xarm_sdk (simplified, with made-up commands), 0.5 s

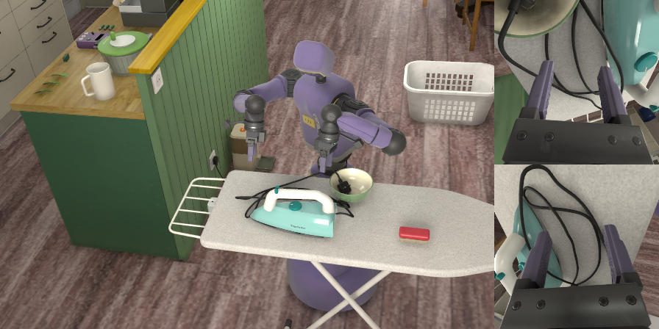R 435 49 1017, 31 15 -94, -70 -63 -33, 52. L 305 270 1020, 24 10 -96, 89 37 26, 44. Camera 1345 1321 2194, -45 -65 -61, -77 63 -9
right.set_servo_cartesian([435.0, 49.3, 1017.3, -160.6, -5.1, -49.8])
right.set_gripper_position(655)
left.set_servo_cartesian([305.2, 269.7, 1019.6, 164.7, -0.1, 112.5])
left.set_gripper_position(551)

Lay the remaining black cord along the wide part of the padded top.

right.set_servo_cartesian([435.6, 49.1, 1017.1, -160.6, -5.1, -49.8])
left.set_servo_cartesian([299.7, 268.8, 1027.6, 164.2, 1.3, 111.2])
